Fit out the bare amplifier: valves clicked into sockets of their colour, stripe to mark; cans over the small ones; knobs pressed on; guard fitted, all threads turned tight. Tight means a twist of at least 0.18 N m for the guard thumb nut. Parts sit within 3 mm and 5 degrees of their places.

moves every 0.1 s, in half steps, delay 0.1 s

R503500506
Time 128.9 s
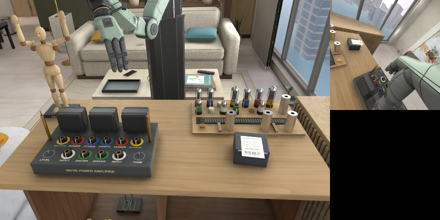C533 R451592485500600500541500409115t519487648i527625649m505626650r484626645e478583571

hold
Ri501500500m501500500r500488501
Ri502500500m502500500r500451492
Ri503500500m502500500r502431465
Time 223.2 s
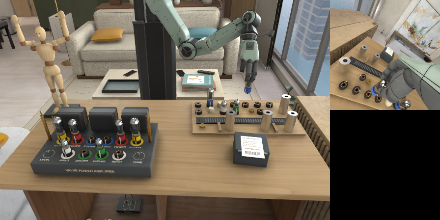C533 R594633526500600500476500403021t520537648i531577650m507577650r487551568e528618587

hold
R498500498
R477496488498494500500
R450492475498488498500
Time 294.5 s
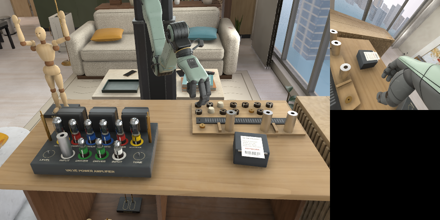C533 R529627469500600500544500410045t519524648i530588650m508588650r486549580e492627554

R619540536500482500500
R615548535500484500500
R604552533500486498500
R574552524500490498500
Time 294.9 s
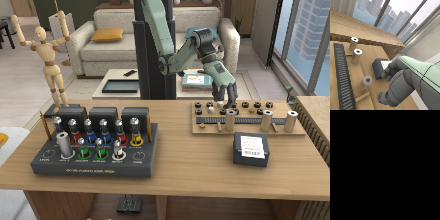C533 R555637476499600500555501417045t519524648i530588650m508588650r486549580e501628560

R543546514500494498500
R517526505
R502508500
hold
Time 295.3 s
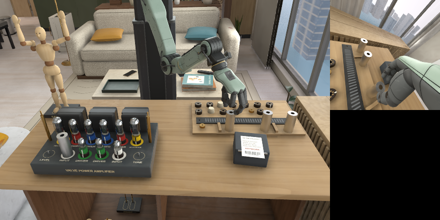C533 R564645479499600500558500419045t519524648i530588650m508588650r486549580e503630564

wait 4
R498500500
hold
hold
hold
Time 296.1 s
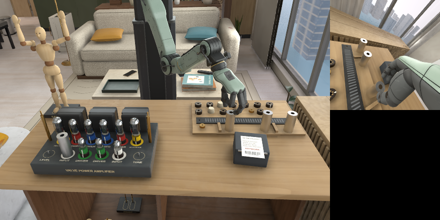C533 R564645479500600500558500419045t519524648i530588650m508588650r486549580e503630565

R500516500
R500532502t500501500i500498500m500499500
R500538502t500504500i500495500m500496500
R500534500m500496500
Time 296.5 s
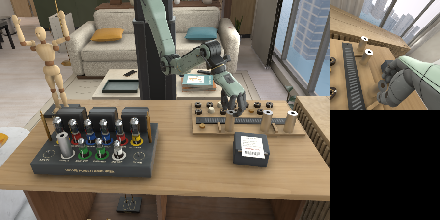C533 R564649479500600500558500419043t520525648i530587650m508587650r486549580e502631566

R500524500t500504500i500495500m500496500
R498516500t500503500i500495500m500496500
Rt500503500i500495500m500496500
Rt500499500i500501500m500499500
